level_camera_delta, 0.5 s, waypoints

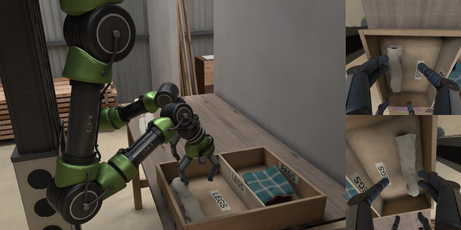R 57 543 877, -5 99 10, -99 -3 -12, 61, tips 0 -40 146, 12 38 146, -12 38 147. L 32 544 1040, -2 99 -10, 98 4 17, 62, tips 0 40 145, 12 -39 147, -12 -39 147. Base. Camera 685, -2 35 94, 100 4 0

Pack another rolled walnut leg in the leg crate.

R499500502500500500501t500500500i500500500m500501500 L500499502500500500501t500500500i500500500m500499500 B499564500
